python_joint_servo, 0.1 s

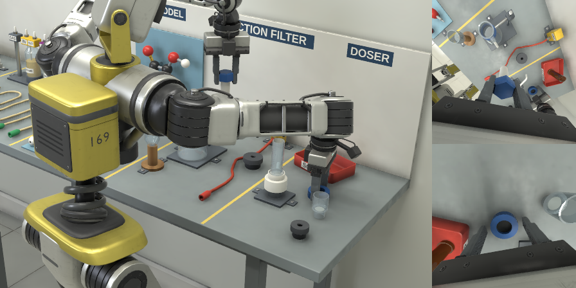R joints 85 30 -110 71 -87 68 -71, 531 -192 22, 0 0 -100, -93 -38 0, 76. L joints 122 23 -111 93 -61 82 -63, 440 71 273, 0 0 -100, 81 -59 1, 36. Torso joints 394. Base. Camera -757 -1086 884, 64 63 -43, 71 -70 3
right.servo_j([1.485, 0.518, -1.912, 1.235, -1.514, 1.185, -1.238])
right.gripper.move(0.076)
left.servo_j([2.127, 0.394, -1.932, 1.623, -1.066, 1.429, -1.097])
left.gripper.move(0.036)
torso.move(0.394)
base.move(0.000, 0.000, 0.000)

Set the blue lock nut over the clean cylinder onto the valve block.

right.gripper.move(0.043)
left.gripper.move(0.000)
